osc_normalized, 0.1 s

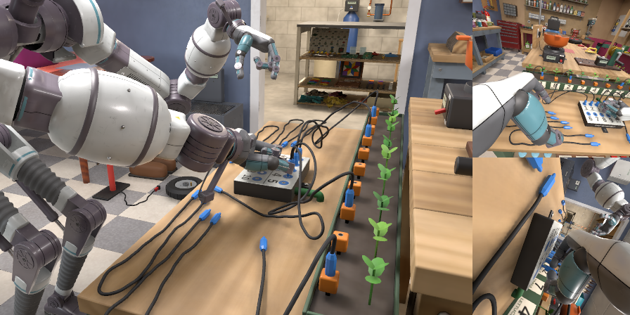R 886 -31 63, 84 45 -29, -50 86 -11, 0, tips 26 41 133, 27 68 135, 9 56 78. L 695 286 198, 17 -62 -77, -96 -27 0, 50, tips 21 -10 153, 22 -106 155, 9 -54 92. Base. Camera 1084 -857 409, -35 86 -37, 93 37 0

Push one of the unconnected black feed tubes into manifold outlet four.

[-0.008, -0.005, -0.005, 0.000, 0.000, 0.000, 1.00, -0.001, 0.006, -0.007, 0.000, -0.006, -0.012, 0.000, 0.000, 0.000, 0.000, 0.000, 0.000, 0.000, 0.000, 0.000, 0.16, 0.000, 0.000, 0.000, 0.000, 0.000, 0.000, 0.000, 0.000, 0.000, 0.000, 0.000, 0.000]
